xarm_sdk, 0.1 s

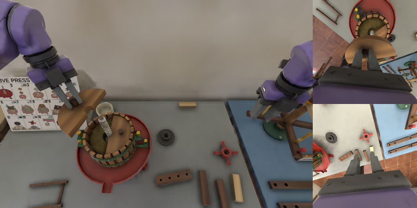R 390 -329 362, 0 0 -100, -17 -98 0, 32. L 407 249 410, -19 -17 -97, 63 -78 1, 19. Base. Head 0 52. Camera 125 1 755, 62 0 -79, 0 -100 0
right.set_servo_cartesian([390.1, -329.3, 362.1, 179.9, 0.0, -10.1])
right.set_gripper_position(291)
left.set_servo_cartesian([407.0, 248.7, 409.8, 179.5, 14.7, 38.8])
left.set_gripper_position(173)
base.move(0.0, 0.0, 0.0)
head.move(0.1, 51.9)

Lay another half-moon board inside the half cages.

right.set_servo_cartesian([390.3, -330.0, 361.9, 179.9, 0.0, -10.1])
left.set_servo_cartesian([409.4, 277.6, 369.6, 180.0, 15.0, 47.4])
left.set_gripper_position(0)
head.move(0.1, 51.8)
